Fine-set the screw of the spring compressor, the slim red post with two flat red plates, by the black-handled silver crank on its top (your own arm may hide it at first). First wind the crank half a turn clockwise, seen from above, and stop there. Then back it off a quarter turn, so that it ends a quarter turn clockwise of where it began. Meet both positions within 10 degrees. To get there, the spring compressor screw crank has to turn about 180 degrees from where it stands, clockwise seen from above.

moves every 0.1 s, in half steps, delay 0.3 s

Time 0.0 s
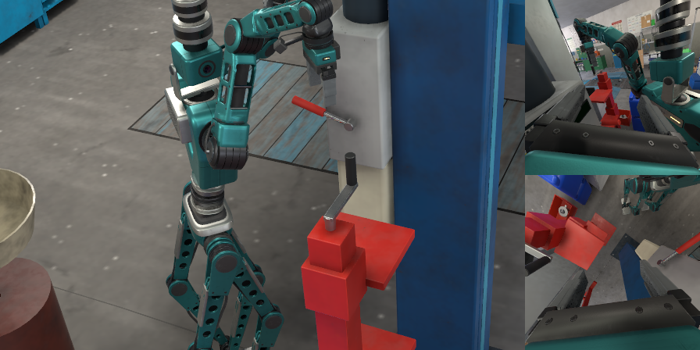C535 R504766696500600500471500596094e460746743 L485759812490507401409539512094e463822880

hold
R499500494498492500500
R501500486494482501500
R501502476489468502500
R502502464485456501500
R501502457483448502500e483492486
R501502457481446502500e482492490
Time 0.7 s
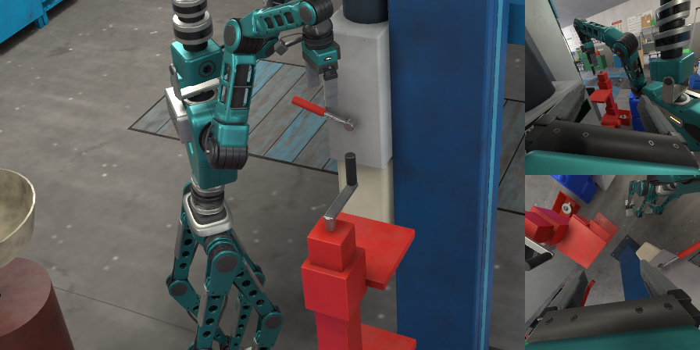C535 R504766694500600497462503593094e459746743 L484759812490507401409539512094e463822880

R503502460481446502500e497500503
R505502460481446502500e513508515
R507502461481448502500e518510518
R505502460481448502500e518510518
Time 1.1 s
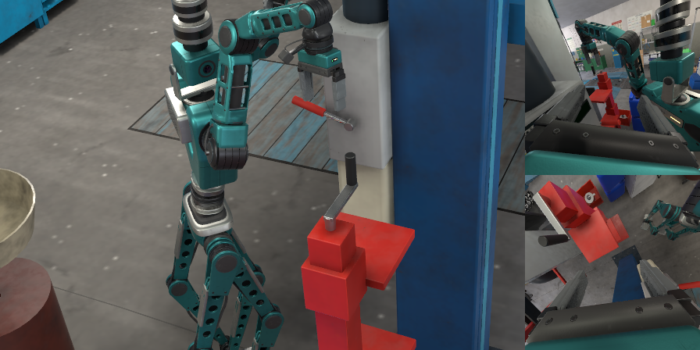C535 R505766685502599484430513570094e456744740 L484758812490507401409539512094e463822880

R503502460481446502500e517510516
R505504460481446502500e518510512
R507506461481446502500e518510510
R507506461481446502500e517508506
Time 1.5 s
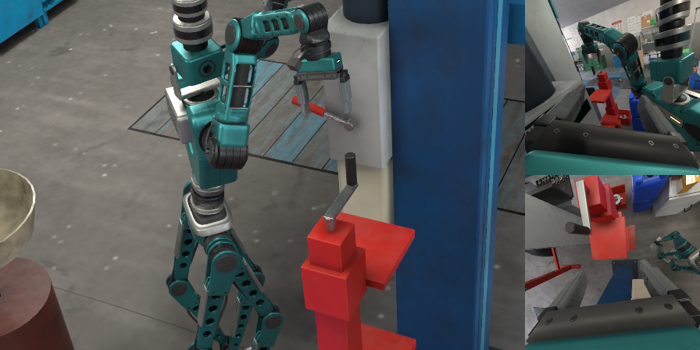C535 R506767676509596473408519535094e460746743 L485759812490507401409539512094e463822880

R506504462481446502500e518508502
R506506462481446502491e519506498
R506508462481446502500e518504494
R506510464481446502482e519504490
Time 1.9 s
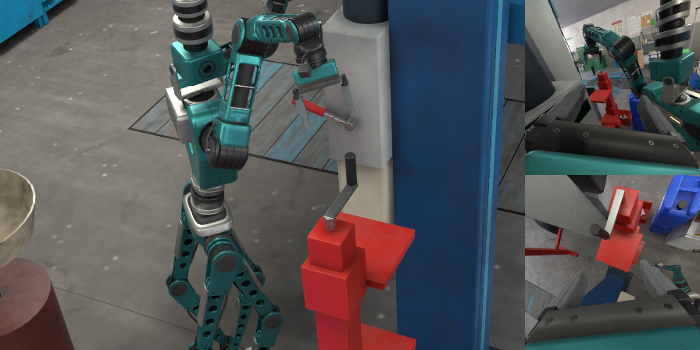C535 R507768668521592466402519492094e464748745 L485759812490507401409539512094e463822880

R506510464481446502500e519502486
R505510466481446502489e521502480
R505512466481446502500e513498476
R505514466481446502491e506494471
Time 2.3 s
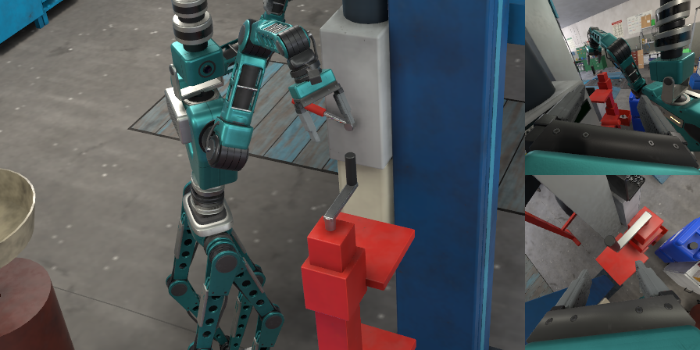C535 R508769659534587465414514451076e467749744 L484759812490507401409539512094e463822880

R504512472485454501500e502492472
R502510480489464502500e505496477
R502506490492478500500e507500487
hold
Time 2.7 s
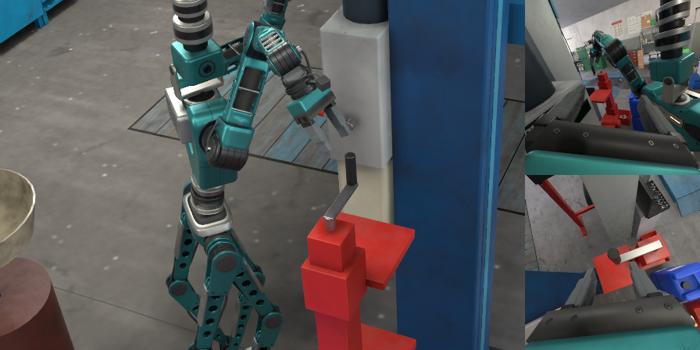C535 R509772652546583470440504420059e471749739 L484759812490507401409539512094e463822880

R500500500
hold
hold
R512520492
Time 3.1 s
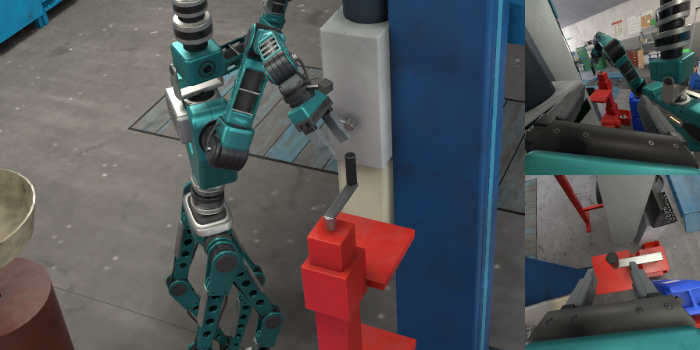C535 R510773650550582472451500413059e471748736 L485759812490507401409539512094e463822880

R531548482
R540562478
R535554479500500500484
R526542485
R519528490
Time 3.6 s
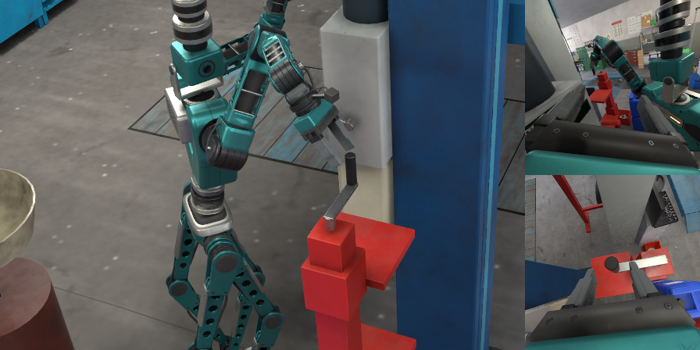C535 R514780648550582472451500413059e474749735 L484759812490507401409539512094e463822880

R511518494
hold
hold
R498500500500500500460
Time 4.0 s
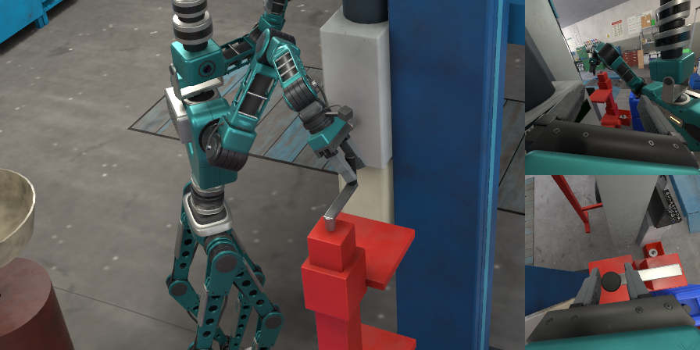C535 R519788645550582472451500413043e478751732 L484759812490507401409539512094e463822880

R500500500500500500460
R500500500500500500460
R500500500500500500468
hold
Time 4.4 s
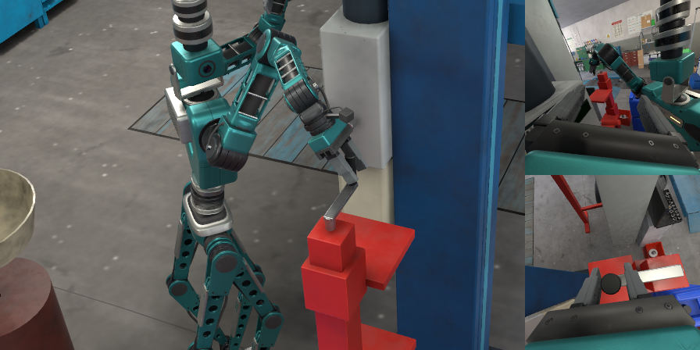C535 R519789644550582472451500413037e479751732 L484759812490507401409539512094e463822880

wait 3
R519500490500500500504
R539500474498502500500
R559498447498504498500
R565498426499508496500
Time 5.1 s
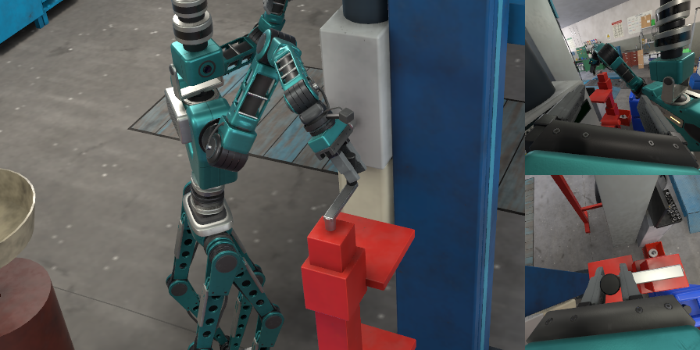C535 R519789644550582472451500413027e479751732 L484759812490507401409539512094e463822880

R553498407497514493504
R535498399497518493500
R512498392497522495500
R494498388495524495500
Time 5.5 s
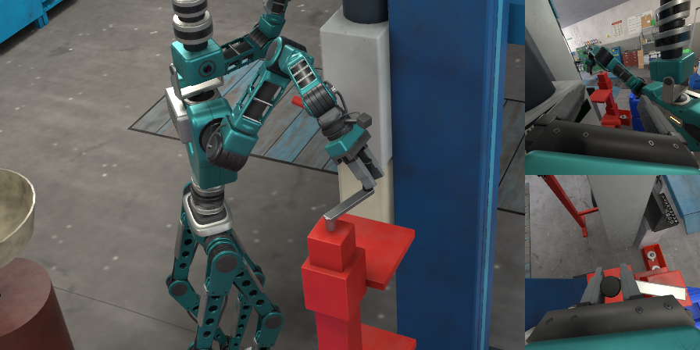C535 R530789635549581469446500416028e485755722 L485759812490507401409539512094e463822880

R470498387492526492500
R452498393490528488500
R433498405490530490500
R418498418492530492504
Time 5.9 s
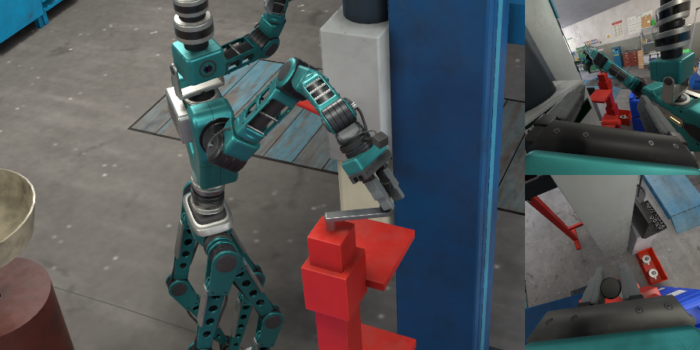C535 R536788613546579459434500425028e490761705 L485759812490507401409539512094e463822880

R404500436497530497500
R394500452502530500504
R387502473507530504500
R390502490511528505500
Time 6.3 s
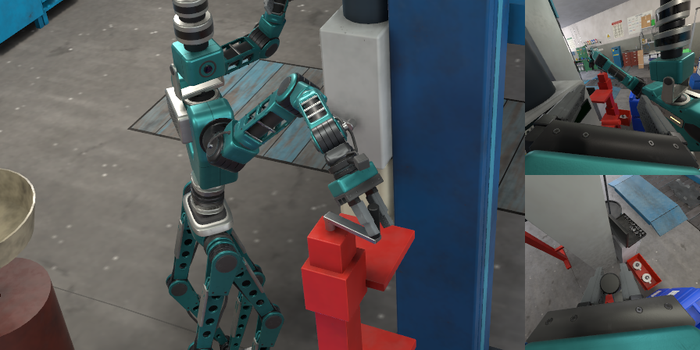C535 R524788593540573445419499441028e489763694 L485759812490507401409539512094e463822880

R405502504511524505504
R421502513507518504500
R441500516504514501504
R460500514502510500500
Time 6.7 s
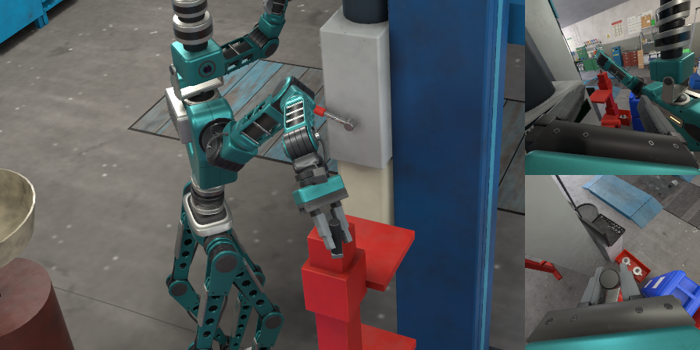C535 R502788586525577441408500460028e486763690 L485759812490507401409539512094e463822880

R480500508e494490509
hold
hold
R498500500
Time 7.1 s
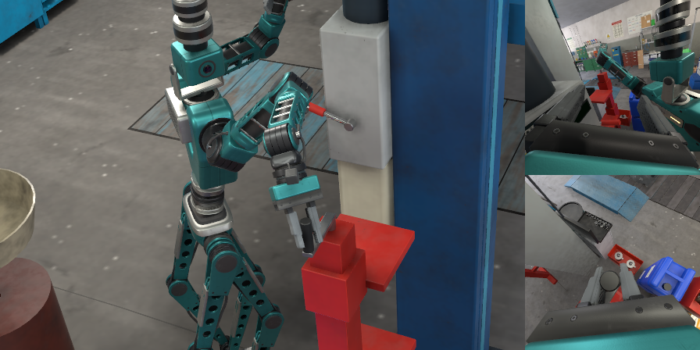C535 R489789589518579441404501472028e486761693 L485759812490507401409539512094e463822880

hold
hold
hold
hold
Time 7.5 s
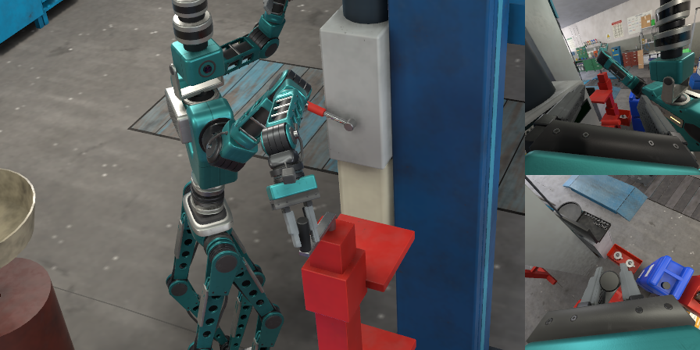C535 R488789590518579442404500472028e485760694 L485759812490507401409539512094e463822880

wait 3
R518500492500494500500
R543500483498488500500
R574498479492482498500
R598498483488476497500
R610498502489472495500
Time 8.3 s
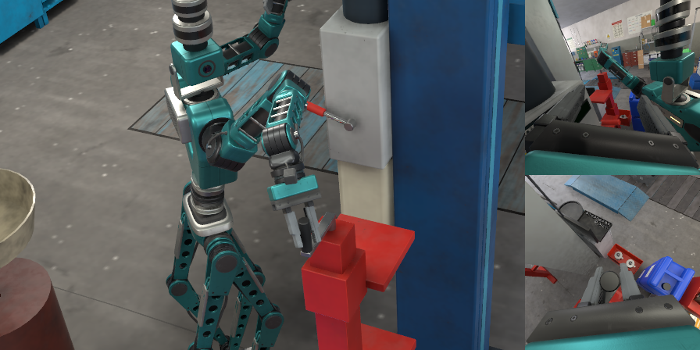C535 R490789589519579442405501469028e484760693 L484759812490507401409539512094e463822880

R610498520489472494500
R604498539493472494500
R593498553498472498500
R577498560502476502500
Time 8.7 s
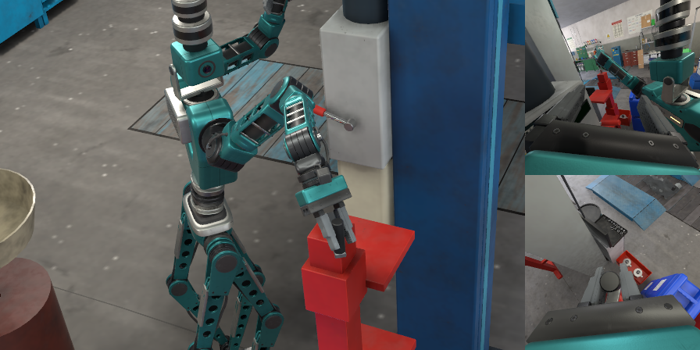C535 R510788586532574441412500453027e486762690 L484758811490507401409539512094e463822880

R559500558503480503500
R539500547503484503500
R523500534503488503500
R512500519502494500504
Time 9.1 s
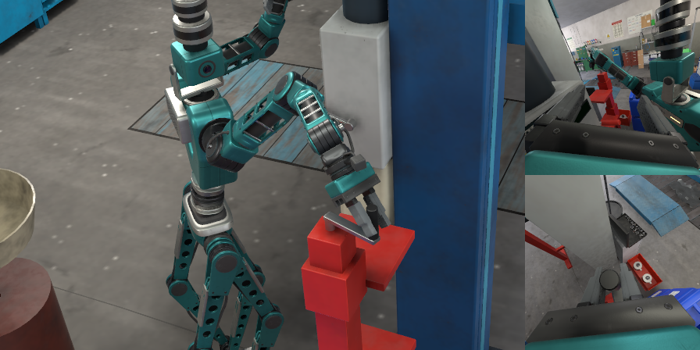C535 R527788596543574448423500437028e488762695 L485759812490507401409539512094e463822880

hold
hold
hold
hold
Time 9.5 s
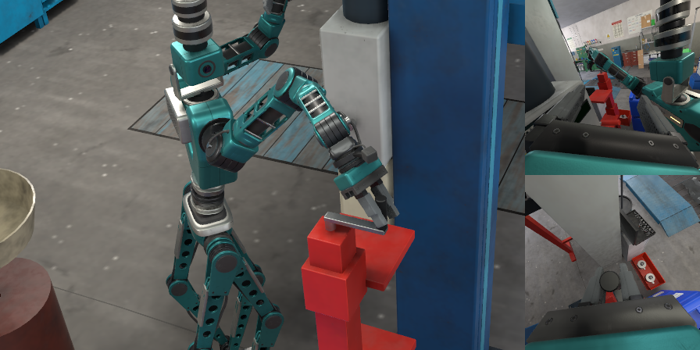C535 R531788602546575452428500431027e489762699 L484758811490507401409539512094e463822880

hold
R502498500500502500515
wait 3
R493492505500500500540
R484478515500500500540
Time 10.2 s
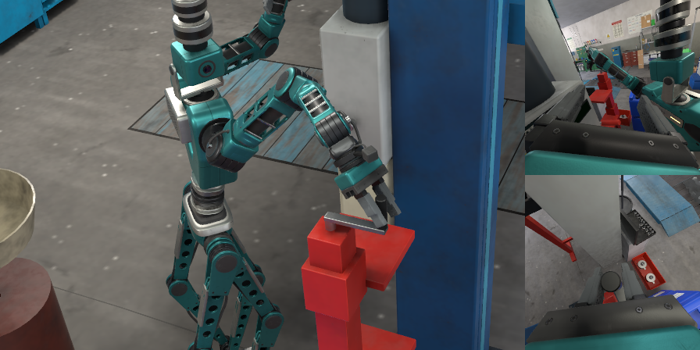C535 R531788603545575452427500431038e489762699 L485759812490507401409539512094e463822880

R474456527500500500540
R463438539500500500534
R457428546
R457426548
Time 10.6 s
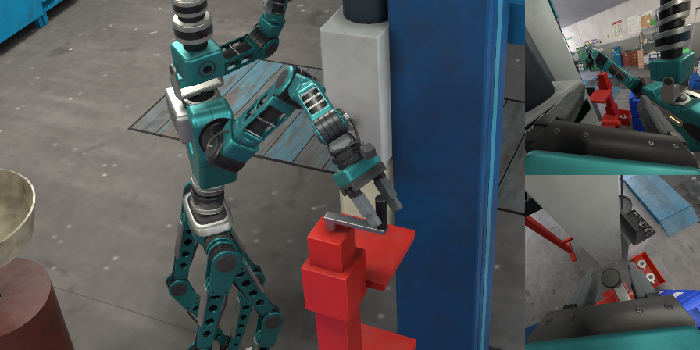C535 R530786604545575452427500431060e489760700 L485759811490507401409539512094e463822880

R460436540
R469450530
R482470518
R494488509
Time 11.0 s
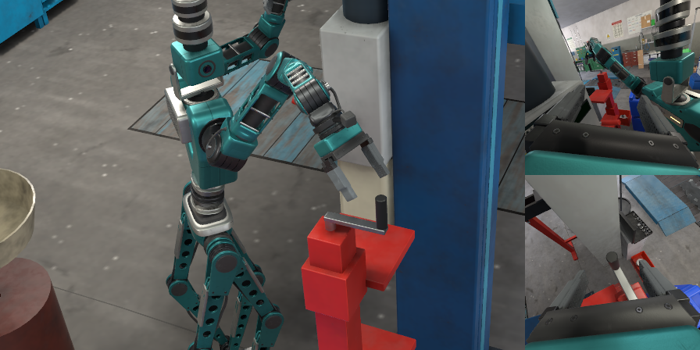C535 R521771613545575452427500431094e483754708 L484759812490507401409539512094e463822880

hold
R500500498
hold
hold
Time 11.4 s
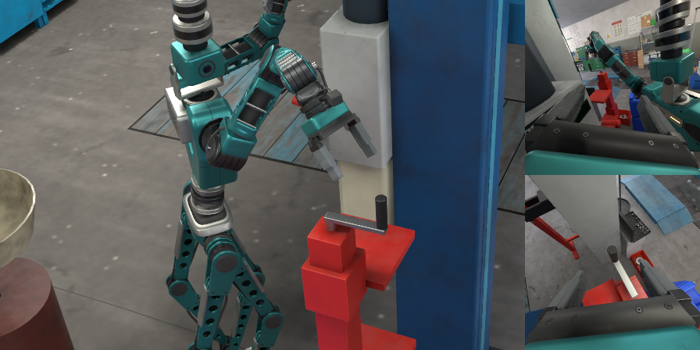C535 R517764618545575452427500431094e480752711 L484759812490507401409539512094e463822880

hold
hold
hold
hold
